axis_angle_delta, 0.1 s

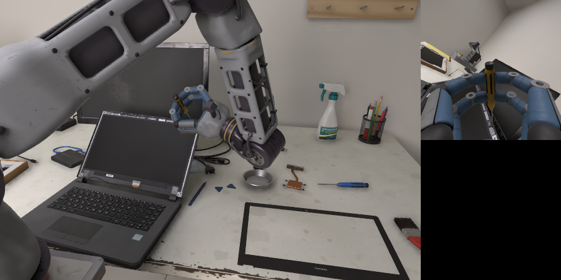R 777 -148 265, 37 89 24, 61 -44 66, 9, tips 18 -13 128, 18 12 129, -18 12 130, -18 -12 130. Base. Camera 45 -363 499, 90 16 -41, 18 -98 1

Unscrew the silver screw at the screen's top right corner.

position: 0.2 -0.1 0.0; rotation: 0.69 -0.09 -0.72 10.3; gripper: 0.0; thumb: 0.0 0.7 -0.4; index: 0.0 -1.0 -0.4; middle: 0.0 -1.0 -0.4; ring: 0.0 1.5 -1.0
